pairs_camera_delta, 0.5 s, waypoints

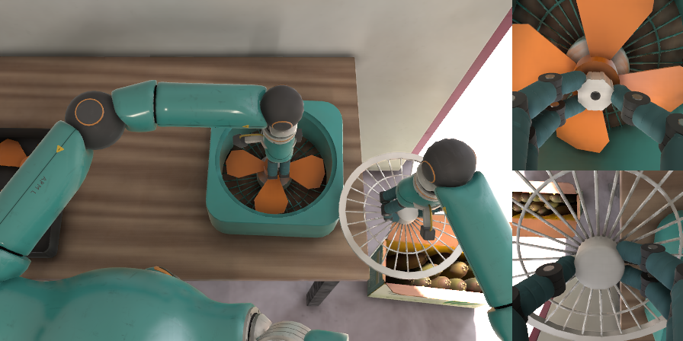R 274 73 1025, 0 35 94, -100 -1 1, 31, tips 0 -25 145, 12 23 146, -12 25 146. L 40 -21 1146, -1 35 94, -6 -94 35, 17, tips 0 18 145, 12 -17 146, -12 -16 147. Base. Camera 1156, 0 -35 -94

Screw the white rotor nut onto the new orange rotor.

R: position x=+0 y=+0 z=+0 grip=-15 thumb thumb_x=+0 thumb_y=+32 thumb_z=-14 index index_x=+0 index_y=-26 index_z=-11 middle middle_x=+0 middle_y=-29 middle_z=-13 | L: position x=+1 y=+2 z=+1 rotation rx=-0.3 ry=+21.8 rz=+58.5 grip=-15 thumb thumb_x=+0 thumb_y=-16 thumb_z=-6 index index_x=+0 index_y=+11 index_z=-4 middle middle_x=+0 middle_y=+13 middle_z=-5 | base forward=+0 left=+0 turn_left=+0.0
